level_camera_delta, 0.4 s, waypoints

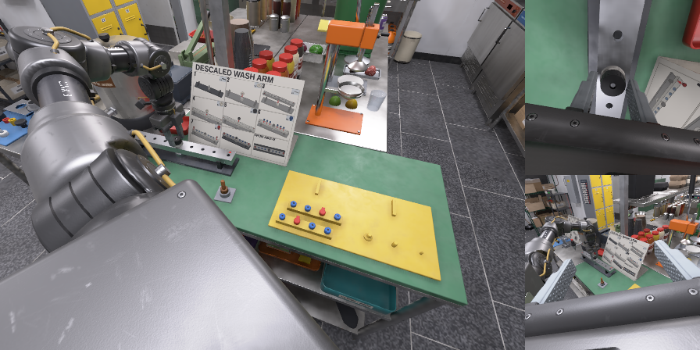R 203 50 108, -47 10 87, 86 -15 48, 110. L -310 542 648, 0 100 0, 41 0 91, 41. Base. Head 50 49. Camera 631, 0 75 66, 100 0 0

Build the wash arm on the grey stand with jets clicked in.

R500500500 L500500500500500500460 B500500500
